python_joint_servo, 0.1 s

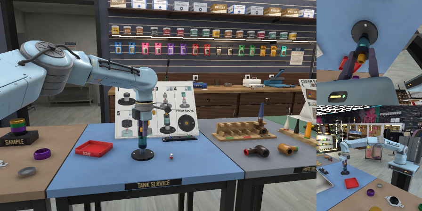R joints 10 72 -58 52 28 93 169, 657 -340 101, 0 1 -100, -94 -34 0, 31. Torso joints 582. Camera -24 -281 348, 97 -16 -20, -16 -99 1
arm.servo_j([0.177, 1.258, -1.015, 0.914, 0.490, 1.630, 2.942])
arm.gripper.move(0.031)
torso.move(0.582)

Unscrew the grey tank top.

arm.servo_j([0.227, 1.238, -0.903, 0.863, 0.402, 1.604, 2.555])
arm.gripper.move(0.026)
